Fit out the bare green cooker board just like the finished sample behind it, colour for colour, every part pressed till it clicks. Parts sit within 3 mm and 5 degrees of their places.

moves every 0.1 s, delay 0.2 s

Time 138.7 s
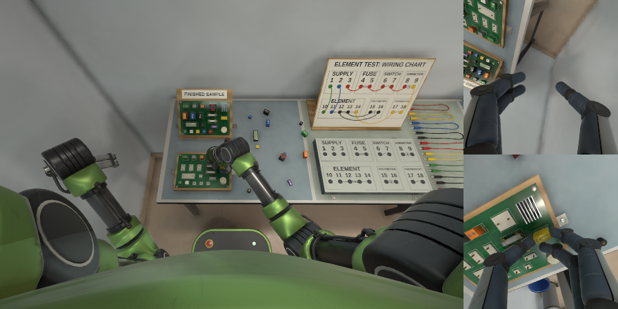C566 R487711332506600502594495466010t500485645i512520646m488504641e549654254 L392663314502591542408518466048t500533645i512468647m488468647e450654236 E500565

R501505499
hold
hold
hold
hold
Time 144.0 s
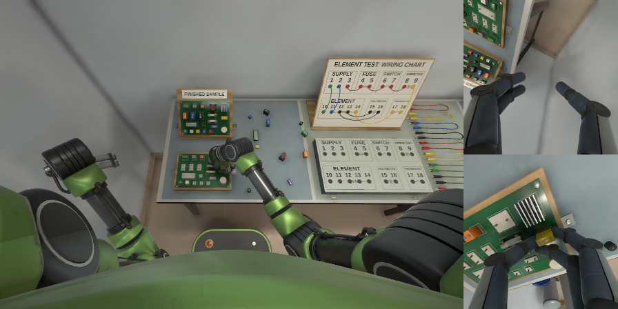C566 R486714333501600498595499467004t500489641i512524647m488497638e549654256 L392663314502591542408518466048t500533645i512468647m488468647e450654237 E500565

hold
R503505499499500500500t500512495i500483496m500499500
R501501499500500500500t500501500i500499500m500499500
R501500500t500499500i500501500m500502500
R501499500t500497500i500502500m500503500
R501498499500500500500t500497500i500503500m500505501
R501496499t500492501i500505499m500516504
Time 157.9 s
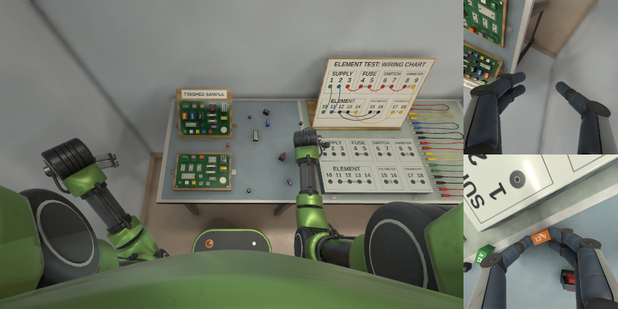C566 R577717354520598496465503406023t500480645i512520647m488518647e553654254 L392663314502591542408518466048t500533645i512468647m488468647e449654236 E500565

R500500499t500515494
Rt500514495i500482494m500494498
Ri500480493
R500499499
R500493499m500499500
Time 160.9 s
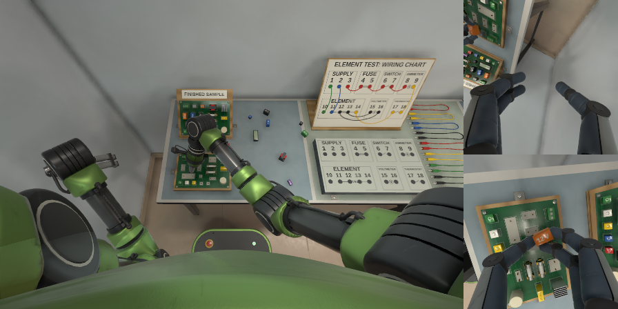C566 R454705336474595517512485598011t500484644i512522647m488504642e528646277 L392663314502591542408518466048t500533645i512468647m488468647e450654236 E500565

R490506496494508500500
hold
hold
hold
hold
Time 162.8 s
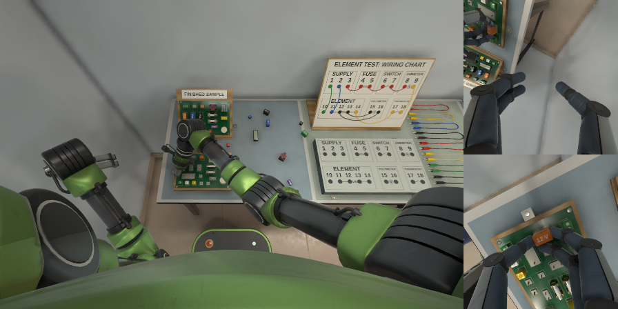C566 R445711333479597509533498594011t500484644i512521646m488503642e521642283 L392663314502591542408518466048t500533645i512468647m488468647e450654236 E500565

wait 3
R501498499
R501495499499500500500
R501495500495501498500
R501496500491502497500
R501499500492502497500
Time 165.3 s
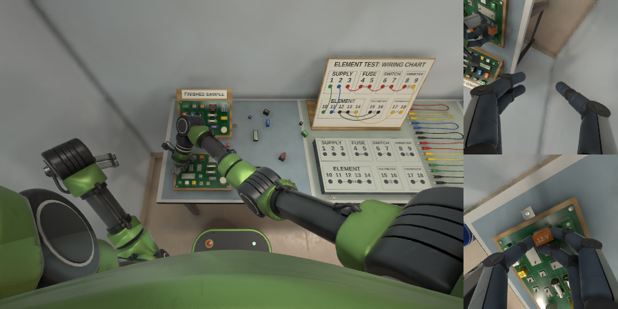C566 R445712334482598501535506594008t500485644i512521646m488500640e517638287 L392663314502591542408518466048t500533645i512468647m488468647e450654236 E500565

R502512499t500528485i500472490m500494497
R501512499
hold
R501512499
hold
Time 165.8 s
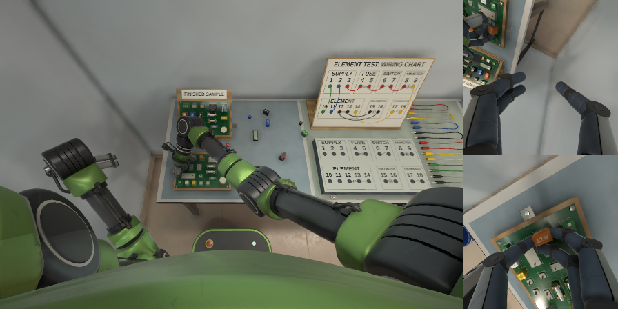C566 R445713334482598501535505594008t500485644i512521646m488499640e517638288 L392663314502591542408518466048t500533645i512468647m488468647e449654237 E500565

R500500500500500500500
R501500500
hold
R501502500
R501502500499500500500
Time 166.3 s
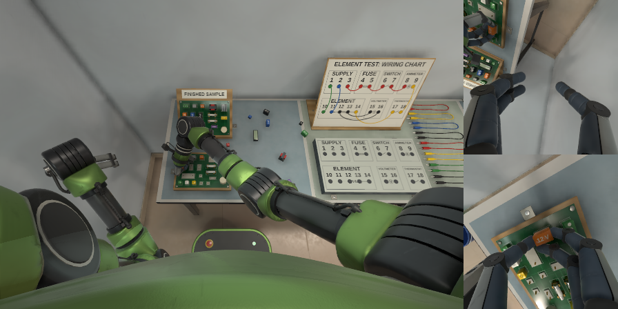C566 R445712333482598502534505594008t500485644i512522646m488499640e518638287 L392663314502591542408518466048t500533645i512468647m488468647e450654236 E500565

Rt500527485i500470489
R501502499499500499500t500519491i500480493m500496497 Lt500503500i500497500m500497500
R501501499t500504498i500495499m500499499
R502500499t500499500i500501500m500501500
R502499499t500498500i500502500m500503500
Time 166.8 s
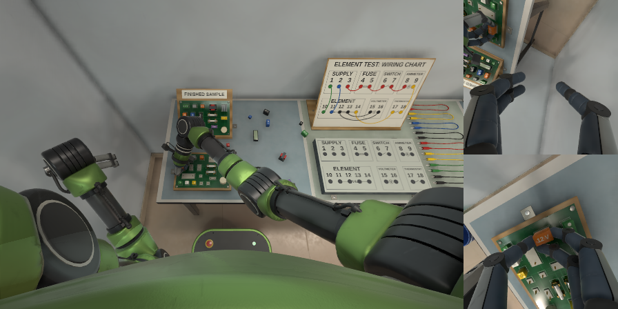C566 R445712333482598501534505594008t500485644i512522646m488500640e518638287 L392663314502591542408518466050t500534645i512467647m488467647e450654236 E500565

Rt500497500i500503500m500504501
R501497499t500495500i500505500m500509502
R501494499t500491501i500506500m500518504
R501487499t500493501m500519505
R503479499i500501500m500515504 L504500500500501500500
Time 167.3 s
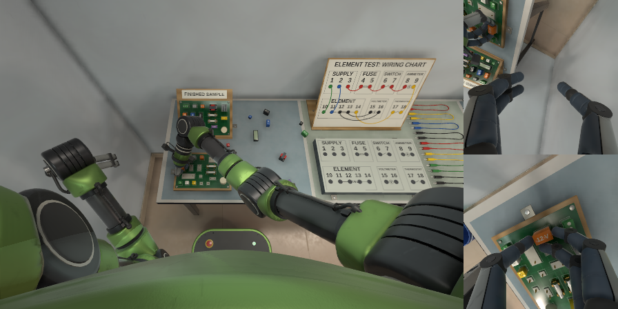C566 R445712333483598501534506594019t500480644i512527646m488505642e518638287 L392663314502591542408518466053t500536645i512465647m488465647e450654236 E500565

R509468498501501500500i500497500m500509503 L514502501499505500500
R520461496502504499500i500495500m500505501 L526505504498511500500
R538458493504508498500i500496500 L540508506498517500500
R554458491506513497500m500502500 L553510508498522500500
R565464488506517496500 L564513511497527500500
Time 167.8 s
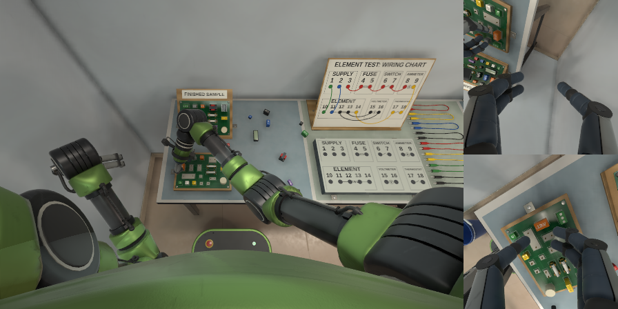C566 R450700332483599503537504593034t500474645i512527647m488524646e522642283 L398665315506592540405517473053t500536645i512465647m488465647e451654234 E500565

R570470486506519496500 L571514513497530500500
R572476486505521496500 L574516514497533500500
R573479486504523495500 L576516515498533499500
R573482486504525495500 L576515516498534499500
R574484485503526495500 L576515516498533499500
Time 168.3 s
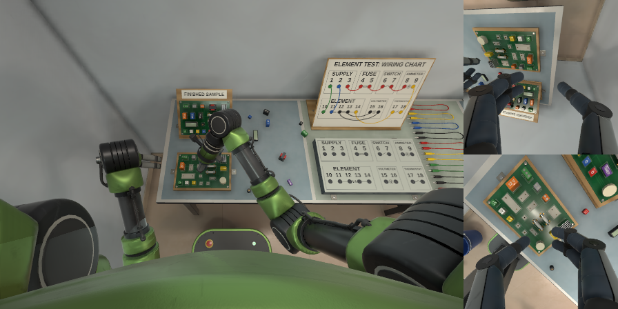C566 R479685328490598516561493579034t500474645i512525646m488525646e540652267 L428671321520594529403516516053t500536645i512465647m488465647e447652225 E500565

R574486485503526495500 L576515516499533499500
R574486485502527495500 L576516516499532499500
R574487485502528495500 L576515517499532498500
R574488485502529495500 L576515517499531498500
R575489485501529495500 L576516517500531498500
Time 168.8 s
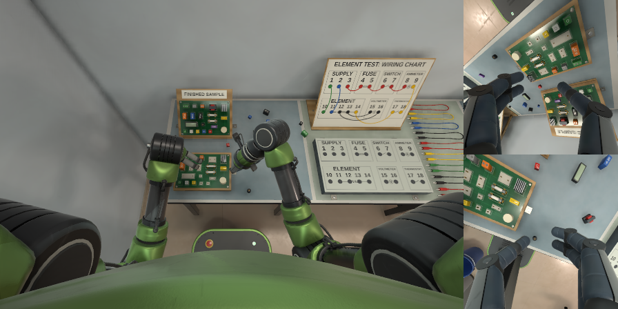C566 R513678323505598521587486548034t500474645i512525646m488525646e553655247 L462679329531594512423517561053t500536645i512465647m488465647e439653231 E500565

R574489485501530496500 L576516517500530498500
R574489485501531495500 L576517518501530498500
R574489486502532495500 L575517518501529497500
R575490486502533495500 L575518517502528497500
R575490486502533495500 L575519517502528496500
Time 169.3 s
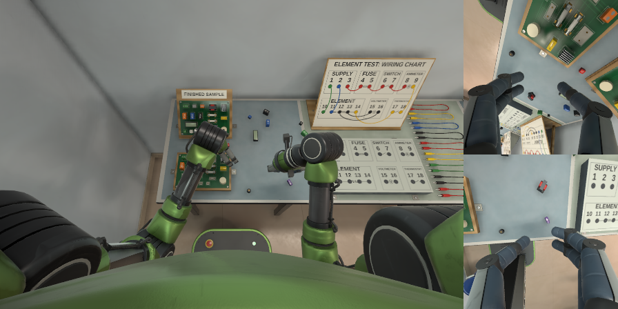C566 R547673317519597517598480504034t500474645i512525646m488525646e553653231 L497686337535594495461519590053t500536645i512465647m488465647e444655249 E500565

R575490486503533495500 L575520517502527496500
R575491487503533494500 L574522517502526496500
R575491487504532494500 L573525516503525496500
R575491487504532494500 L568527515503523495500
R576490487505531495500 L558527513503519495500
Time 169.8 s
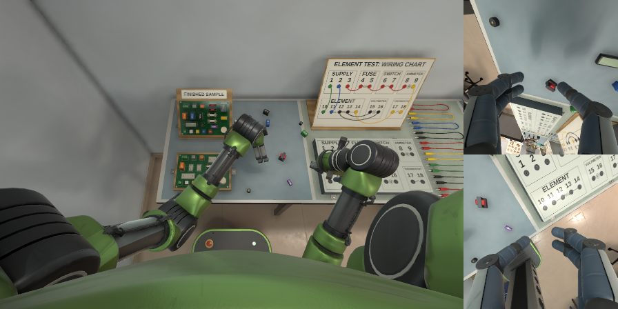C566 R581668311531595508586476455034t500474645i512525646m488525646e545653231 L531696345533592482503518598053t500536645i512465647m488465647e458651267 E500565

R576490487506531495500 L544524510503514496500
R575490488506530494500 L529519506502509497500
R572491488506528494500 L517513504502505498500
R563491489506524495500 L507506503
R551493491506519496500 L502502501
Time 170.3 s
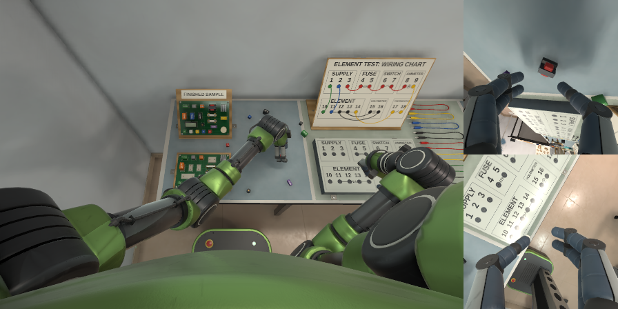C566 R615664306539592499553477419034t500474645i512525646m488525646e547654242 L552708349533591476528515595053t500536645i512465647m488465647e472643280 E500565

R536494493504513496500
R523496495502508497500
R511497497501504498500
hold
hold
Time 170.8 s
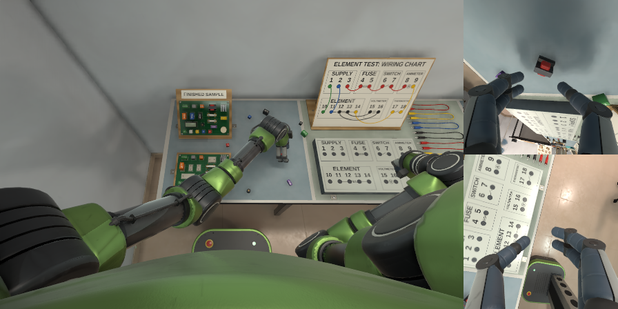C566 R634662303542591495532481407034t500474645i512525646m488525646e555655249 L554709350533591477529514595053t500536645i512465647m488465647e474641282 E500565

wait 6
R498499499 L499498500
hold
R498499499
hold
hold
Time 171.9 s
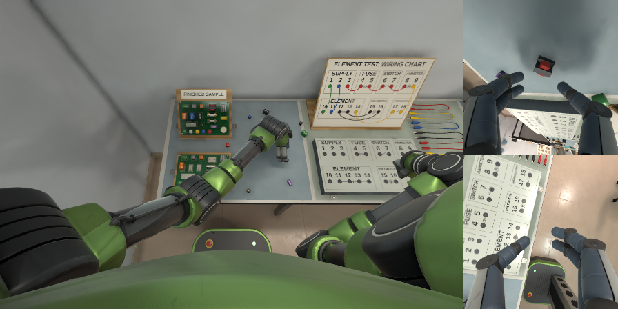C566 R634662303542590495531481407034t500474645i512525646m488525646e555655249 L554709350533591477529513595053t500536645i512465647m488465647e474641282 E500565

L500507499500502500500t500494500i500506500m500506500
L500514500500504500500t500488500i500512500m500512500
L500518500i500512500m500512500
L499516500t500488500i500512500m500512500
L500510499t500498500i500502500m500502500
Lt500494498i500505498m500504498
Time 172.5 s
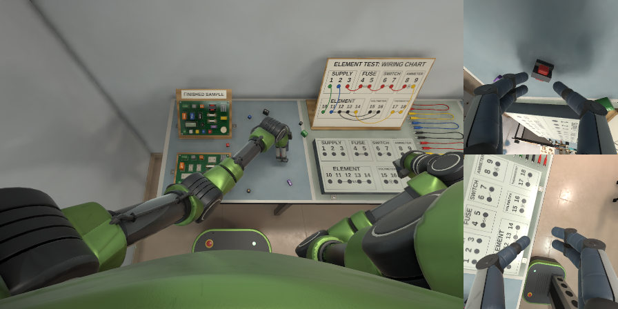C566 R634662303542590495531481407034t500474645i512525646m488525646e555655249 L554713350532591475532514594035t500527645i512474647m488474647e475640284 E500565

L499501499t500489495i500510496m500508497
Lt500484493i500514495m500512495
Lm500509497
Lt500486495i500517495m500507498
Lt500488497i500518495
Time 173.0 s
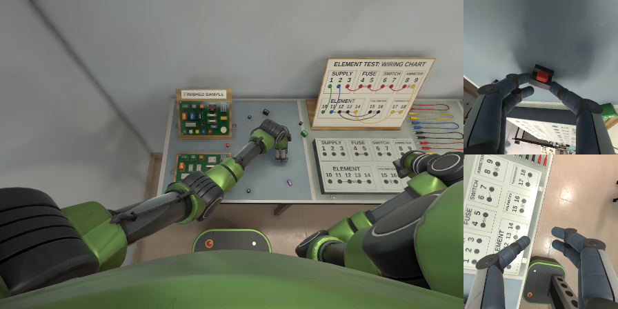C566 R634662303542590495531481407034t500474645i512525646m488525646e555655249 L554716350532591476533514594021t500519643i512477646m488485644e475640284 E500565

L499498499i500519494
L499493499t500488496i500521493m500503499
L498486499t500487495i500522493m500503500
L491478499499496501500
L480472498497490503500
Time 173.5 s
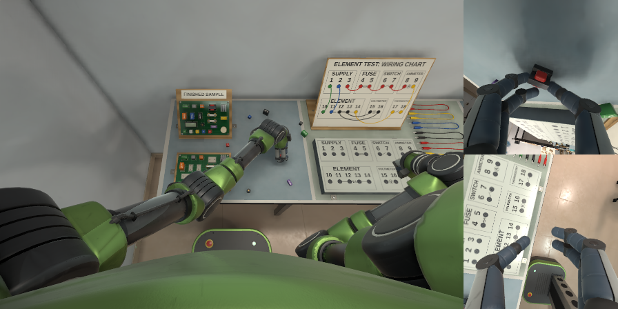C566 R634662303542590495531481407034t500474645i512525646m488525646e555655249 L554715350532591476532514594017t500517643i512476647m488491642e475640284 E500565

L464470497495480506500
L450472496494471509500
L440477495494463511500
L435481494495458511500
L432485493497455510500
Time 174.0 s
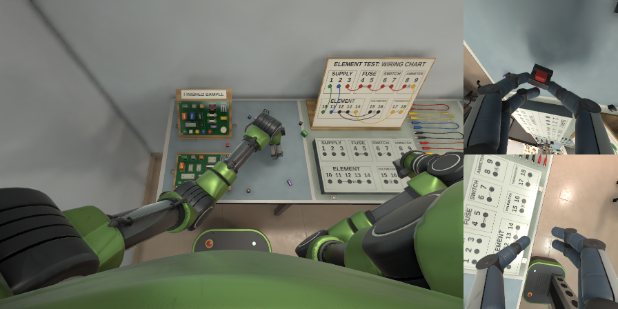C566 R634662303542590495531481407034t500474645i512525646m488525646e555655249 L543704349532592478511520597016t500518643i512476647m488493642e468645278 E500565

L431487493498453509500
L431491493500451509500
L431494493502450508500
L432498493505449507500
L434502494508449505500
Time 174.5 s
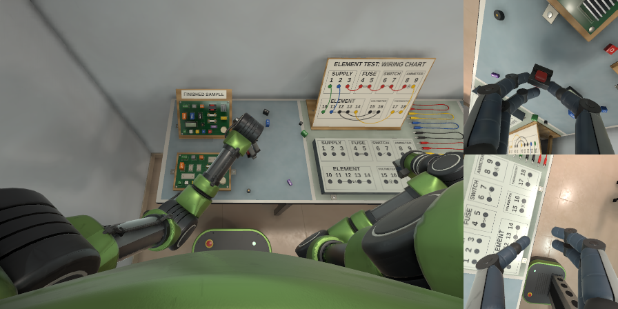C566 R634662303542590495531481407034t500474645i512525646m488525646e556655250 L513697347528596495443521579016t500518643i512476647m488493642e457651266 E500565

L439509495510449503500
L444516496511450501500
L455521497511455498500
L467522498510463497500
L479519498508474497500
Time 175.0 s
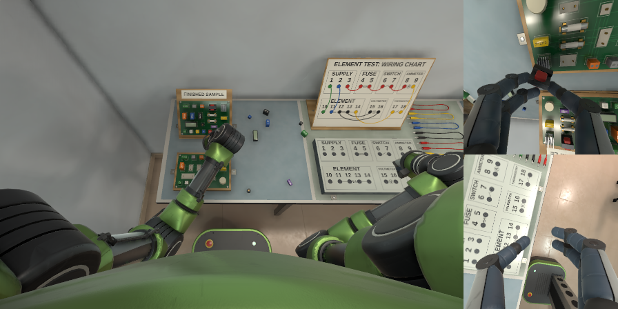C566 R634662304542590495531481407034t500474645i512525646m488525646e556655250 L484699345515596525402512515016t500518643i512476647m488493642e448654255 E500565

L487513499506484497500
L493508499503492498500t500487496i500523492m500502499
hold
L499500499500499500500
hold
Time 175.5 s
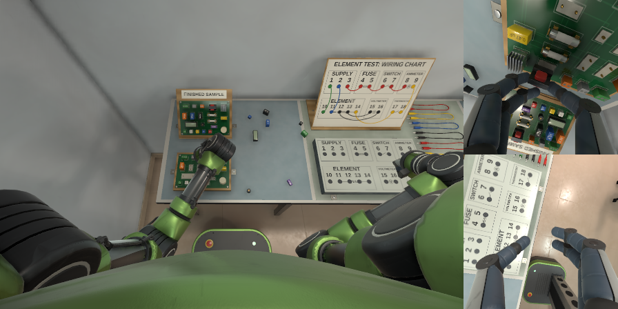C566 R634662304542590495531481407034t500474645i512525646m488525646e556655250 L474707345507591540404517478016t500518643i512476647m488493642e445654251 E500565

hold
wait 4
L498501500500501499500
L497502500
L497503500500501499500
L498503499
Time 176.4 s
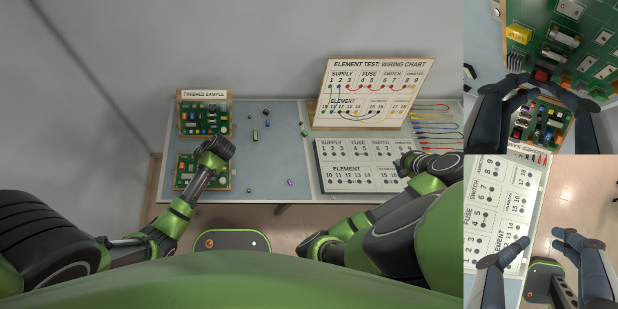C566 R634662304542590495531481407034t500474645i512525646m488525646e556655250 L474707345507591540404517477016t500518644i512476647m488493642e445654251 E500565

L499503499
L499504499
hold
hold
hold
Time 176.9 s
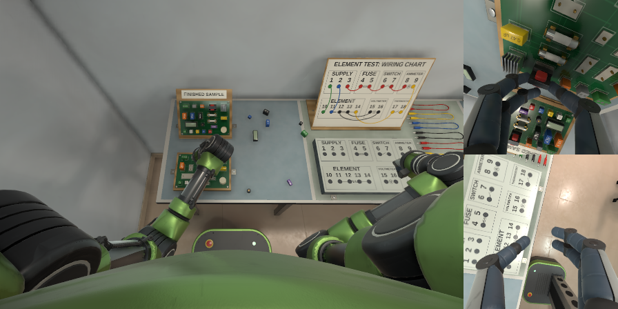C566 R634662304542590495531481407034t500474645i512525646m488525646e556655250 L474709345508591540404518478016t500518644i512476647m488493642e445655251 E500565

hold
hold
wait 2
L500501499t500479491i500529488m500507496
L500503499t500475488i500532486m500510495
L500505499t500474488i500533486m500510495
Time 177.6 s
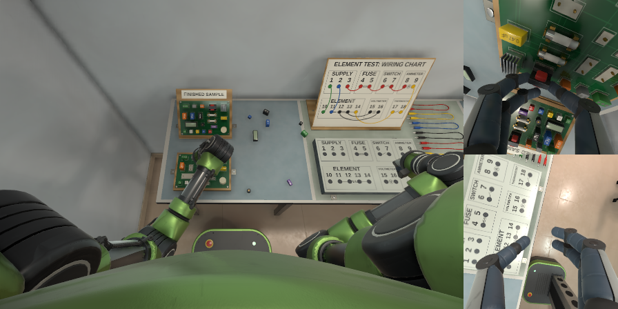C566 R634662304542590495531481407034t500474645i512525646m488525646e556655250 L473710345508591540404518478016t500518644i512476647m488494642e445655251 E500565

L500505499i500534485m500505498
L500507499500500499500
L500509499
L500511498
L500512498t500472485i500530489m500506498
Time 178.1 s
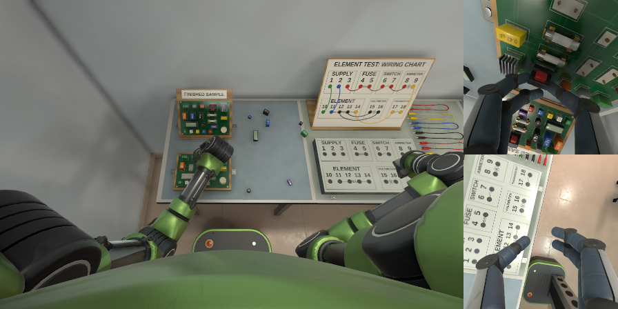C566 R634662304543590495531481407034t500474645i512525646m488525646e556655250 L474711346508591541404518478013t500517644i512476647m488498640e445655251 E500565

hold
L500500499499500500500
hold
hold
hold
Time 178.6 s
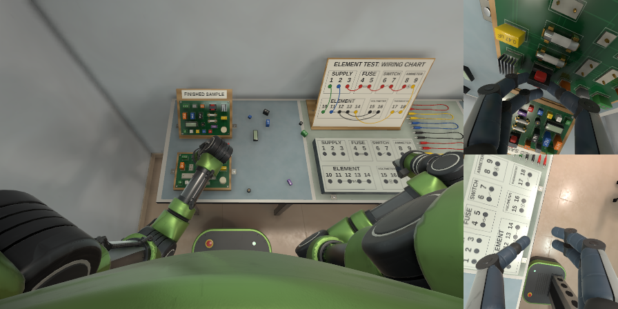C566 R634662304542590495531481407034t500474645i512525646m488525646e556655250 L473711346508591541404519478013t500516643i512476647m488497640e445654251 E500565

hold
hold
L501500498t500484493i500518495m500503499
Lt500499500i500502500m500501500
L501499498t500501500i500499500m500499500
L500498498t500502500i500497500m500497500
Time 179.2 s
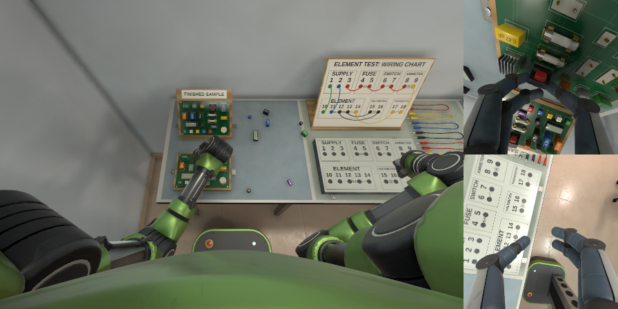C566 R634661304543590495531481407034t500474645i512525646m488525646e556655250 L473711345508591541404519478013t500517643i512476647m488498640e445655250 E500565

L500497498t500503500i500496500m500495501
L500495498t500507500i500494500m500485503
L500491499t500519500i500487499m500468505
L501486500500501500500t500526501i500480499m500463505
L507480504498507501500t500521501i500484499m500469503
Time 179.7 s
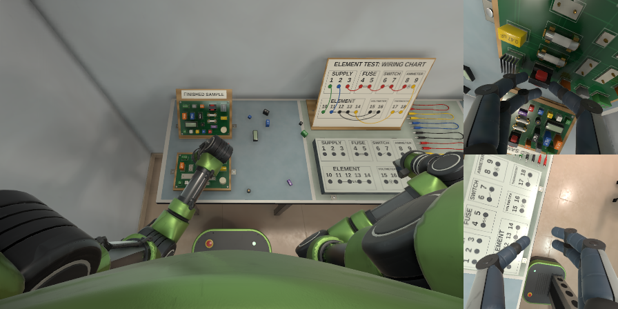C566 R634662303542590495531481407034t500474645i512525646m488525646e556655250 L473710345508591541404519478022t500522644i512471647m488493641e445655250 E500565

L517477508497515501500t500513501i500491500m500482502
L532481515494527502500i500498500
L545488521493539503500
L553495527493546504500m500499500
L556501530494550504500
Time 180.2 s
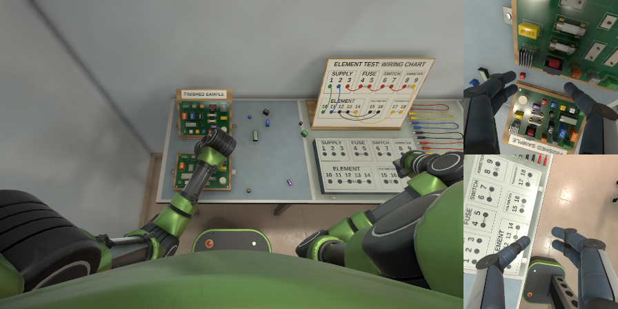C566 R634662304543590495531481407034t500474645i512525646m488525646e556655250 L479702348514593535402517494076t500547646i512453647m488455647e447654254 E500565

L556506532495551504500
L555510534497551504500
L552514537500551504500
L549517537502549504500
L542518533504543503500
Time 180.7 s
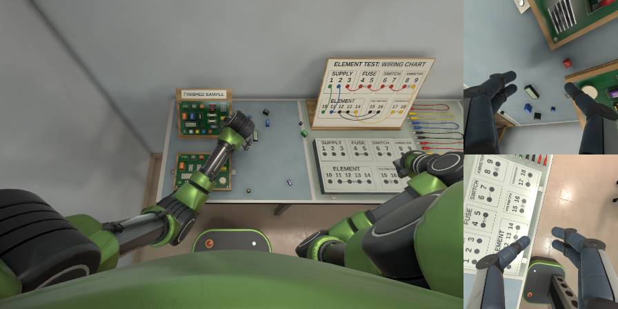C566 R634662303542590495531481407034t500474645i512525646m488525646e556655250 L505703361525597509424513563077t500547646i512454647m488454647e458649272 E500565

L534517527505535502500
L523514519504524501500
L515509512503515501500
L507505505502508500500
hold
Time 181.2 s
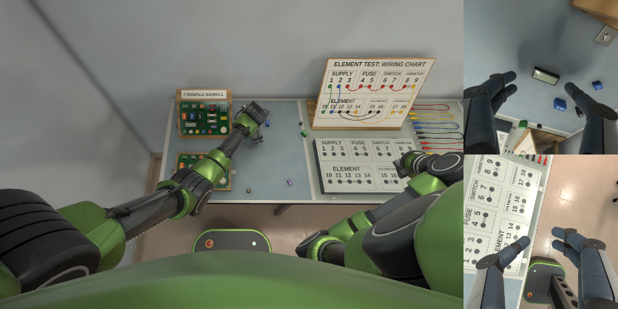C566 R634662303542590495531481407034t500474645i512525646m488525646e555655249 L522711376521598498475507597077t500547646i512454647m488454647e469640288 E500565

hold
hold
hold
hold
hold
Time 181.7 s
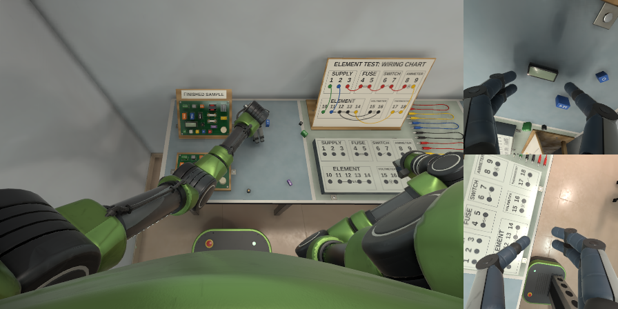C566 R634662303542590495531481407034t500474645i512525646m488525646e555655249 L525712377520598498482506598077t500547646i512454647m488454647e471639290 E500565

L500506500t500492500i500508500m500508500
L500513501t500488500i500512500m500512500
L499517501t500488500i500512500m500512500
L499515500500500499500t500488500i500512500m500512500
L499510499t500497500i500502500m500502500
Lt500491498i500507499m500507499
Lt500485496i500513497m500511497
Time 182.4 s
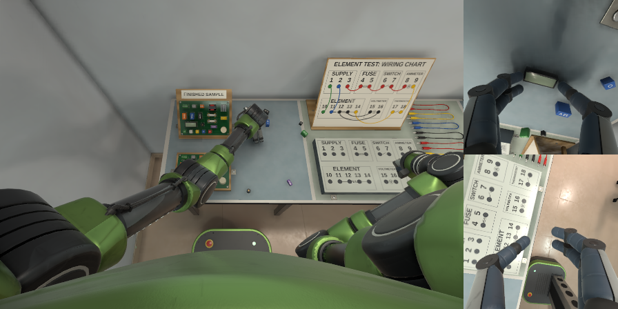C566 R634662303542590495531481407034t500474645i512525646m488525646e555655249 L525718378520598498482506598052t500535646i512466647m488466647e472637292 E500565

Lt500481494i500517496m500514496
L499502498500500500500t500483495
L499501498t500482496i500521496m500508499
Lt500484496i500523495
L499500498
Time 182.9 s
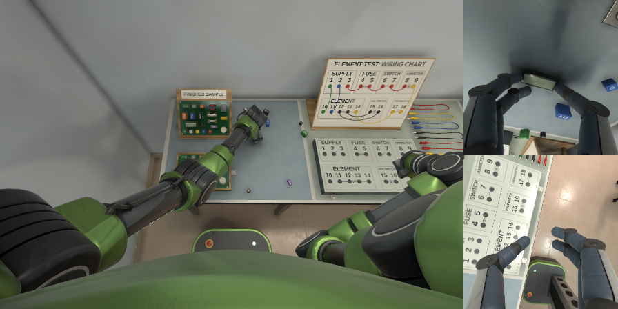C566 R634662303542590495531481407034t500474645i512525646m488525646e555655249 L525719378521598498482506598040t500529644i512465647m488480643e472637292 E500565

L499494498t500486497i500520496m500501500
L498487497500499500500t500488497i500519496m500498500
L491478493499495500500t500490498i500517497m500497501
L481473486497489500500t500491498m500496501
L467473475494480501500t500491499i500518497
